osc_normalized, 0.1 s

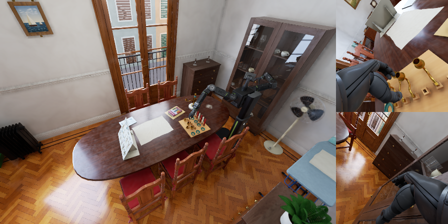R 215 -644 343, 0 0 -100, 100 0 0, 81, tips 13 -10 103, 18 89 104, 3 90 105, -11 90 102, -24 88 86. L 227 725 151, -13 -5 -99, 11 -99 4, 40, tips 13 -13 104, 20 -65 105, 5 -66 105, -8 -34 55, -18 -33 50. Base. Camera -795 1778 1497, 63 -41 -66, -52 -85 3

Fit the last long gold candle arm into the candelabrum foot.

[0.000, 0.000, 0.000, 0.000, 0.000, 0.000, -1.00, 0.000, 0.000, 0.000, 0.000, 0.000, 0.000, 0.000, 0.000, 0.000, 0.000, 0.000, 0.000, 0.000, 0.000, 0.000, -0.072, 0.126, -0.036, -0.011, 0.018, -0.122, 0.00, 0.000, 0.000, 0.000, 0.000, 0.000, 0.000, 0.000, 0.000, 0.000, 0.000, 0.000, 0.000, 0.000, 0.000, 0.000, 0.000, 0.000, 0.000]
